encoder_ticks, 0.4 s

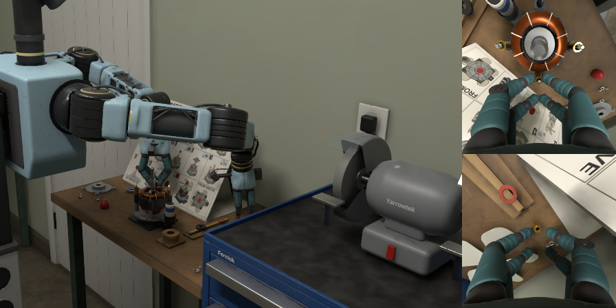R joints 84 41 -106 84 82 -59 -6, 560 -203 38, 19 8 -98, 60 78 18, 19, tips 19 -18 131, 19 18 131, -19 18 131, -19 -18 131. L joints 91 18 -104 102 88 -76 40, 400 0 99, 1 -1 -100, -71 70 -1, 8, tips 19 11 131, 19 -13 132, -19 -7 129, -19 7 129. Torso joints 726. Base. Camera -509 -1252 705, 66 68 -32, 73 -68 3
3002,2518,841,3005,2983,1381,1981,19,19,-18,131,19,18,131,-19,18,131,-19,-18,131,3086,2251,864,3212,3046,1185,2507,8,19,11,131,19,-13,132,-19,-7,129,-19,7,129,726,0,0,2048

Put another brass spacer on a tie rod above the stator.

2979,2513,839,2991,2969,1407,1977,20,19,-18,131,19,18,131,-19,18,131,-19,-18,131,3100,2257,879,3223,3062,1169,2508,23,19,20,131,19,-19,132,-19,-17,131,-19,17,131,726,0,0,2048
